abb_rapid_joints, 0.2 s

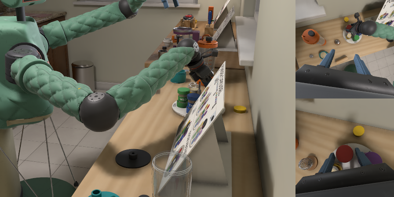R joints 84 63 -73 109 -111 75 40, 836 -378 85, 55 6 -83, 11 -99 0, 64. L joints 105 12 -62 90 -87 99 29, 711 -170 405, 25 -33 -91, -80 -61 0, 61. Torso joints 495. Camera 306 -1674 575, 18 91 -36, 98 -20 0
T_ROB_R: MoveAbsJ [84.0,63.5,-73.5,109.5,-110.9,75.1,40.1], vmax, fine, tool0;
T_ROB_R: g_MoveTo 63.6;
T_ROB_L: MoveAbsJ [105.1,12.3,-61.9,90.1,-86.5,99.0,28.7], vmax, fine, tool0;
T_ROB_L: g_MoveTo 60.7;
Set_torso [495.1];

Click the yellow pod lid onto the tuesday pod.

T_ROB_R: MoveAbsJ [84.6,63.3,-73.1,109.2,-110.3,75.8,39.7], vmax, fine, tool0;
